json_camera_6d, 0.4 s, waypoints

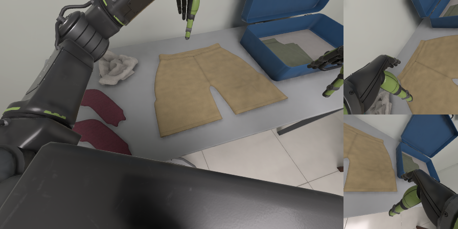R 458 -112 386, 0 47 88, 17 -87 46, 96, tips 15 -12 123, 21 106 124, 4 106 125, -13 107 122, -28 104 102. L 64 -320 454, 0 47 88, -17 87 -46, 96, tips 15 12 123, 21 -106 124, 4 -106 125, -13 -107 122, -28 -104 102. Base. Head 10 62. Camera 1261, 0 -47 -88
{"right": {"position": [0.458, -0.112, 0.386], "rotation": [-0.985, -0.154, 0.081, 0.174, -0.870, 0.462], "gripper": 0.096, "thumb": [0.015, -0.012, 0.123], "index": [0.021, 0.106, 0.124], "middle": [0.004, 0.106, 0.125], "ring": [-0.013, 0.107, 0.122], "little": [-0.028, 0.104, 0.102]}, "left": {"position": [0.064, -0.320, 0.454], "rotation": [0.985, 0.153, -0.080, -0.173, 0.869, -0.463], "gripper": 0.096, "thumb": [0.015, 0.012, 0.123], "index": [0.021, -0.106, 0.124], "middle": [0.004, -0.106, 0.125], "ring": [-0.013, -0.107, 0.122], "little": [-0.028, -0.104, 0.102]}, "base": [0.000, 0.000, 0.000], "head": [0.174, 1.082]}

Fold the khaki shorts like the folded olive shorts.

{"right": {"position": [0.460, -0.112, 0.387], "rotation": [-0.985, -0.154, 0.079, 0.174, -0.869, 0.463], "gripper": 0.096, "thumb": [0.015, -0.012, 0.123], "index": [0.021, 0.106, 0.124], "middle": [0.004, 0.106, 0.125], "ring": [-0.013, 0.107, 0.122], "little": [-0.028, 0.104, 0.102]}, "left": {"position": [0.066, -0.320, 0.454], "rotation": [0.985, 0.154, -0.080, -0.173, 0.869, -0.463], "gripper": 0.096, "thumb": [0.015, 0.012, 0.123], "index": [0.021, -0.106, 0.124], "middle": [0.004, -0.106, 0.125], "ring": [-0.013, -0.107, 0.122], "little": [-0.028, -0.104, 0.102]}, "base": [0.002, 0.020, -0.017], "head": [0.174, 1.082]}
